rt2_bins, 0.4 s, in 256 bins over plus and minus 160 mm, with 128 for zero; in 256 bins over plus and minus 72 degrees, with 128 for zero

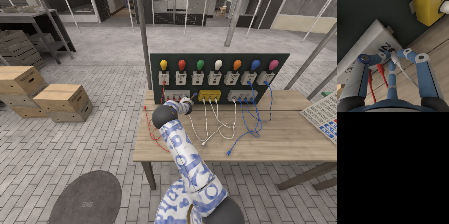R 789 11 106, 86 -13 -49, -51 -32 -80, 19, tips 0 -14 144, 18 9 146, -16 7 145. Base. Head 0 46. Camera 21 151 773, 70 0 -72, 0 -100 0

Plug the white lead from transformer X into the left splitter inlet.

0 124 125 123 128 111 126 195 128 126 128 127 127 128 129 128 128 128 128 128 128 128
